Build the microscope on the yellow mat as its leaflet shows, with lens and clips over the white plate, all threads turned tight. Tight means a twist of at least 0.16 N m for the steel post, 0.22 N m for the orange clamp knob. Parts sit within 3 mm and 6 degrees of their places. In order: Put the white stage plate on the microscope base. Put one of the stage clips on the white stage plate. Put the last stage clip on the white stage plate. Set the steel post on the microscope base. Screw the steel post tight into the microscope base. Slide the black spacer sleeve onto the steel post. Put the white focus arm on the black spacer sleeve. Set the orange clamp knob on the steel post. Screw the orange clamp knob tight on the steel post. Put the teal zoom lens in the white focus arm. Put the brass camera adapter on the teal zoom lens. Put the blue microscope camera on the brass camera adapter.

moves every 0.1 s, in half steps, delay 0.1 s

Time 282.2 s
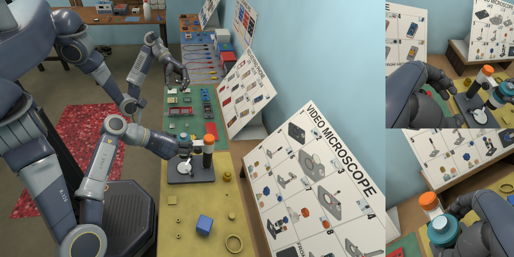C545 R491639371551562559575501434042t515518624i524575625m507576625r490543556l478542551e434629287 L483621430494557418400501508030t515476624i524431625m506431625r490460566l478461560e425651438

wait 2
Rt502525494i498488498m499488497
Rt501508499i499496499m500496499
Rt500499500i500501500m500501500
Rt500498500i500502500m500502500
Rt500497500i500503500m500503500
Rt500496500i500504500m500504500
Rt500489500i500510500m500510500r500498504l500499502
Rt500492500i500507500m500507500l500498505
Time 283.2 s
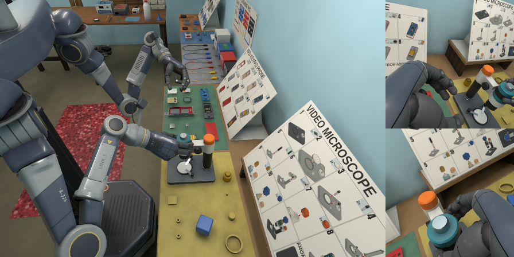C545 R491639371551562559575501434055t515512625i524582626m507582625r490543556l478541552e435629287 L483621430494557418400501508030t515476624i524431625m506431625r490460566l478461560e425651438

Rt500495500r500498507l500499504
Rr500500504
Rr500500502l501499503
Rt500501500r500500502
Rr500500502l501499503
Rr500500502
Rr500500502l500500502
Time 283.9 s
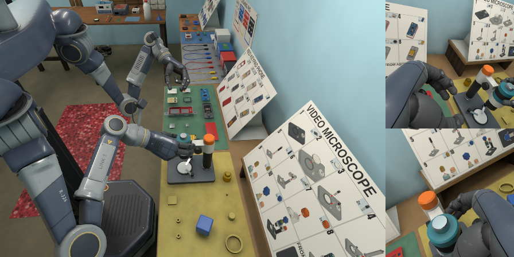C545 R491639371551562559575501434064t515507625i524586625m507587625r490541565l479539559e435629287 L483621430494557418400501508030t515476624i524431625m506431625r490460566l478461560e425651438

Rl500500501
R492492496r500499501
R482482486r500499501
R472470474
R469460465t500503500i500496500m500496500
R483448462t500504500i500495500m500495500e481470464
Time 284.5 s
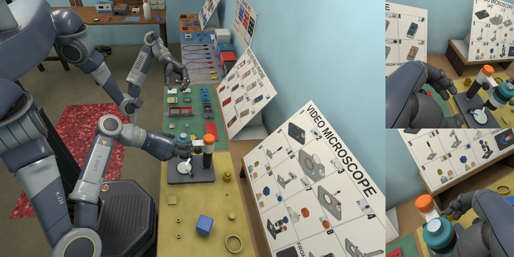C545 R487634367551562559575501434064t515507625i524586625m507587625r490540566l479539560e431627282 L483621430494557418400501508030t515476624i524431625m506431625r490460566l478461560e425651438

R509440462t500504500i500495500m500495500e489464468
R550456473498500502500t500504500m500497500e500466476
R584478481t500507500i500496500m500496500r500500499l500500499e510468486
R602494484498502500500t500502500i500499500m500499500r500501500l501500500e514476492
R604506484t500507499i500496499m500496499r500500499l500500499e514486498
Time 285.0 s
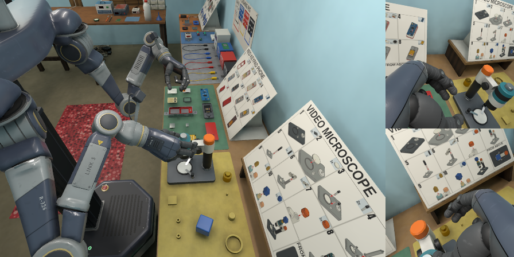C545 R502623358551563558575501434049t515515625i524579625m506580626r490540566l479539559e433619277 L483621430494557418400501508030t515476624i524431625m506431625r490460566l478461560e424651438

R592532486498500500500t500498500i500501500m500501500r500500501l500500501e508498504
R578558487e498512508
R554582491498502500500e486530512
R532600495e478542516
R518610498498502500500e474546518
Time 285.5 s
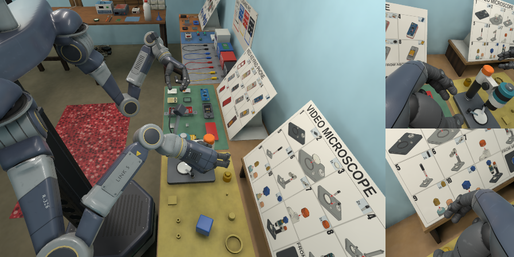C545 R521637354551565557575501433051t515514625i524580625m507580625r490540566l478539560e432623280 L483621430494557418400501508030t515476624i524431625m506431625r490460566l478461560e424651438

R512610500e476542520
R510604500498502500500e480538522
R510590500
R506564500498500502500
R502540500
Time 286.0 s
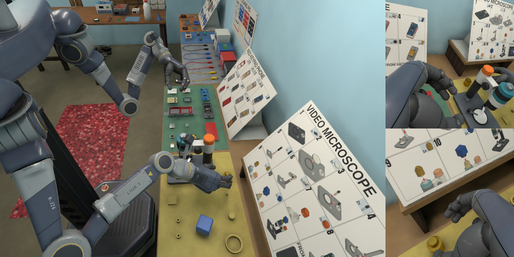C545 R525664354551565556574500433052t515513625i524580625m507580625r490540567l478539560e427633285 L483621430494557418400501508030t515476624i524431625m506431625r490460566l478461560e424651438

R498518502
R496504502
hold
hold
R506508508
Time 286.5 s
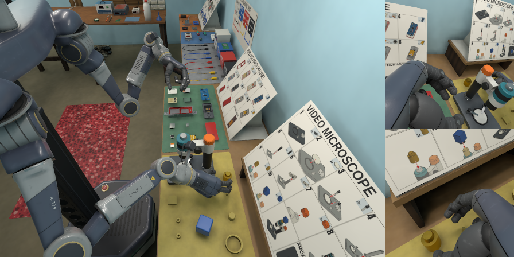C545 R525668353550566556574500433052t515513625i524580625m507580625r490540567l478539560e426634286 L483621430494557418400501508030t515476624i524431625m506431625r490460566l478461560e424651438

R514518516
R520528524e526506524
R524534528e530506529
R520530526e526506528
R514522522e520506524
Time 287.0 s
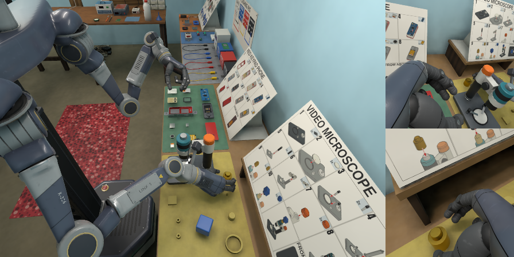C545 R531675359550566556574500433052t515513625i524580625m507580625r490540567l478539560e431636292 L483621430494557418400501508030t515476624i524431625m506431625r490460566l478461560e424651438

R510516516e518504518
R508512512e514502514
R504506506e510498508
hold
hold
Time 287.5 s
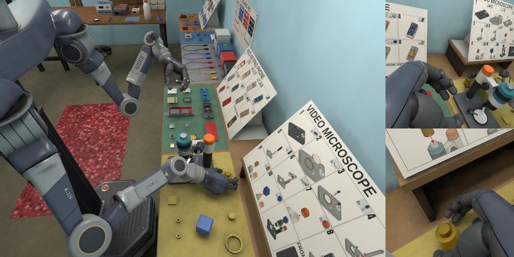C545 R533678362550566556574500433052t515513625i524580625m507580625r490540567l478539560e434637295 L483621430494557418400501508030t515476624i524431625m506431625r490460566l478461560e424651438

Rt500505500i500496500m500495500
Ri500495500
Rt500505500i500495500m500495500
Rt500505500i500495500m500495500
Rt500504500i500495500m500495500
Rt500504500i500495500m500495500
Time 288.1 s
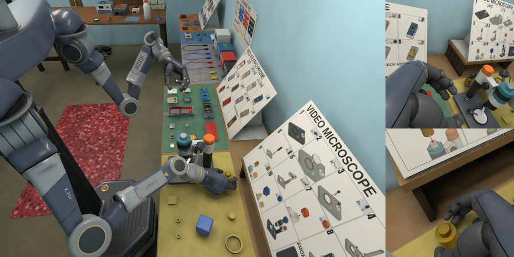C545 R533678362550566556574500433037t515520625i524573625m506573626r490540567l478539560e433637295 L483621430494557418400501508030t515476624i524431625m506431625r490460566l478461560e424651438

Rt500505500i500495500m500494500
Rt500505500i500495500m500495500
Rt500505500i500494500m500497500
Rt500503499i500498499m500498499
Rt500510498i499496499m500495498r500500498l501500498
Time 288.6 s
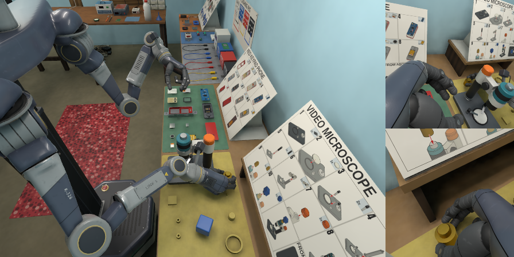C545 R533678361550566556574500433030t515523625i524568626m507569626r490540567l478539560e433637295 L483621430494557418400501508030t515476624i524431625m506431625r490460566l478461560e424651438

Rt501516496i499493498m499492497r500500497l501500497
Rt501518495i499492498m499491497
Rt502518495i499491498m499490497r500500497l501500497
Rm500490497r500500497
Rl501500497
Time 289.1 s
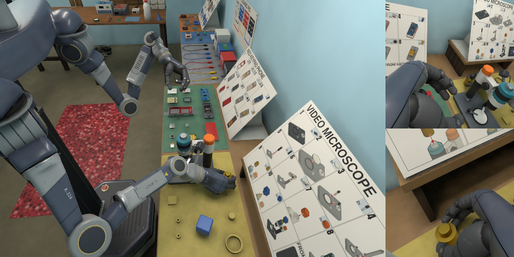C545 R533678362550566556574500433027t515525624i524567626m506568625r490540562l479539556e434637295 L483621430494557418400501508030t515476624i524431625m506431625r490460566l478461560e424651438

Rr500500497
R498498502
R498486502r500500497l500500498
R498470502
R498446502e516478486
R496422502r499501498l500501499e524468480
